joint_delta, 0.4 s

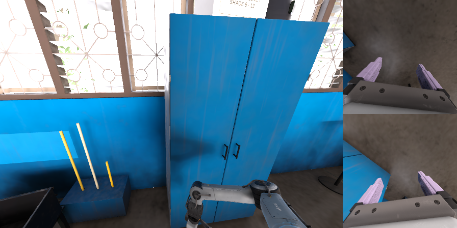R joints -9 67 -15 102 -70 -27 98, 304 -464 372, 0 0 -100, 0 100 0, 94. L joints 9 -9 -39 85 -8 -98 48, 386 -64 380, 0 0 -100, 0 100 0, 94. Torso joints 392. Base. Head -58 20. Camera 209 -79 1226, 49 -80 -35, -85 -52 0

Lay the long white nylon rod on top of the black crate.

R502500500499499500500500 L501499500499500501500500 B629527382
